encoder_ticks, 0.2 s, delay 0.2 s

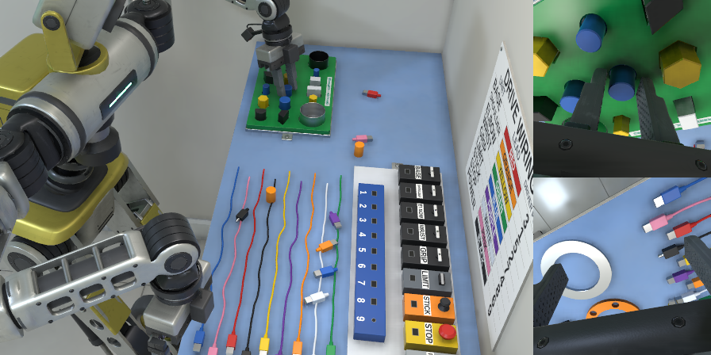R joints 101 72 -91 115 -83 97 -136, 381 -315 981, 0 0 -100, 0 100 0, 110. L joints 90 116 -99 127 88 -69 -14, 266 444 887, 22 -10 -97, 40 91 0, 30. Torso joints 378. Base. Camera 680 -759 1800, -26 68 -69, 93 36 0
3198,2864,1010,3357,1105,3151,497,110,3070,3370,920,3489,3047,1264,1890,30,378,0,0,2048

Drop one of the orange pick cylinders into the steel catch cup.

3199,2863,1011,3355,1106,3153,496,110,3093,3258,1003,3471,3081,1148,1926,34,377,0,0,2048
